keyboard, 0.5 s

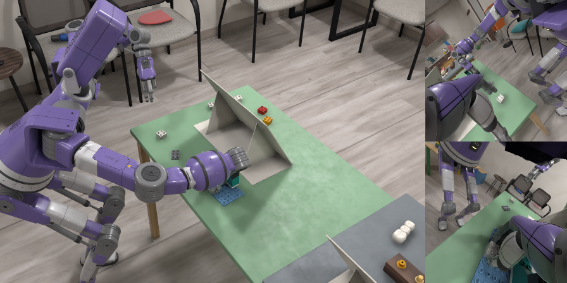R -5 1165 1118, -1 100 -1, -60 1 80, 26, tips 16 25 124, 24 66 125, 6 67 125, -10 43 56. L -278 1037 1531, 0 100 0, -30 0 95, 96, tips 15 12 123, 24 -102 126, 6 -106 125, -10 -40 66. Base. Camera 1913, 0 65 76, 100 1 0

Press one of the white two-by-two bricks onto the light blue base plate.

R> a1 r7 w1 z11 thumb -1 -16 3 index 1 13 2 middle 0 12 2 ring 0 0 1 L> a3 f38 w61
